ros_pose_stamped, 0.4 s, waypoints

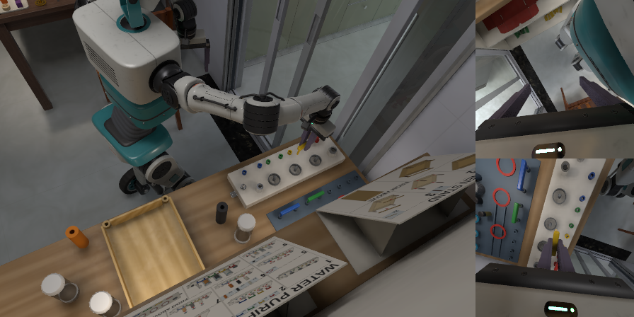R 364 -558 167, 0 0 -100, 8 100 0, 13. L 241 -39 228, 0 0 -100, -84 54 -1, 128. Base. Camera -360 -816 1164, 42 32 -85, 72 -69 9
right_pose: {position: {x: 0.3642, y: -0.5581, z: 0.1667}, orientation: {x: 0.042, y: 0.999, z: 0.000, w: 0.001}}
right_gripper: {position: 0.0127}
left_pose: {position: {x: 0.2412, y: -0.0391, z: 0.2280}, orientation: {x: -0.482, y: 0.876, z: -0.003, w: 0.001}}
left_gripper: {position: 0.1280}
base: {forward: 0.0000, left: 0.0000, turn_left: 0.000}

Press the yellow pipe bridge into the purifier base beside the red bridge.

right_pose: {position: {x: 0.3846, y: -0.5354, z: 0.1322}, orientation: {x: 0.087, y: 0.996, z: -0.001, w: 0.000}}
right_gripper: {position: 0.0000}
base: {forward: -0.0001, left: 0.0000, turn_left: 0.000}
